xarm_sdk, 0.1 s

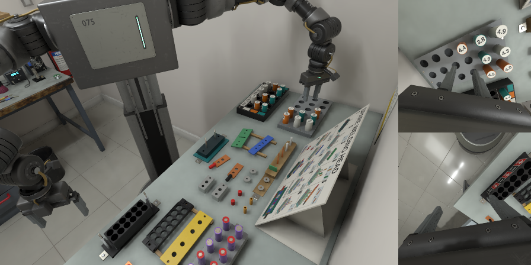R 472 -266 143, 0 0 -100, 0 100 0, 110. L 172 727 113, 0 -1 -100, 0 -100 1, 38. Base. Camera 927 92 713, -76 12 -64, 25 96 -12
right.set_servo_cartesian([471.9, -265.6, 142.6, -180.0, 0.0, -180.0])
right.set_gripper_position(850)
left.set_servo_cartesian([172.4, 727.4, 112.7, 179.5, -0.1, 0.1])
left.set_gripper_position(294)
base.move(0.0, 0.0, 0.0)

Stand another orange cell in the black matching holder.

right.set_servo_cartesian([471.8, -265.9, 142.5, -180.0, 0.0, -180.0])
left.set_servo_cartesian([209.9, 740.7, 94.4, 179.8, 0.0, 1.4])
